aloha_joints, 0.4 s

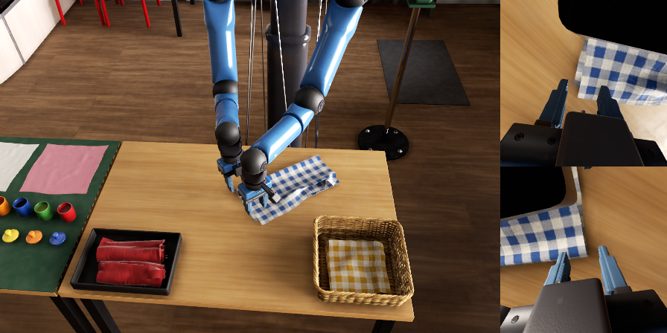R joints -15 11 98 4 -107 -24, 490 -90 56, 2 8 -100, 64 -76 -5, 43. L joints -24 35 60 2 -99 -114, 576 -12 55, -7 -1 -100, -67 74 4, 44. Torso joints 675. Base. Camera 1448 169 1156, -68 -15 -72, -18 98 -3
[-0.416, 0.615, 1.055, 0.035, -1.730, -1.982, 0.47, -0.258, 0.198, 1.704, 0.078, -1.864, -0.418, 0.46, 0.675, 0.000, 0.000, 0.000]

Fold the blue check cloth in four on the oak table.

[-0.419, 0.641, 1.007, 0.039, -1.726, -2.022, 0.47, -0.257, 0.198, 1.704, 0.078, -1.864, -0.418, 0.46, 0.675, 0.000, 0.000, 0.000]
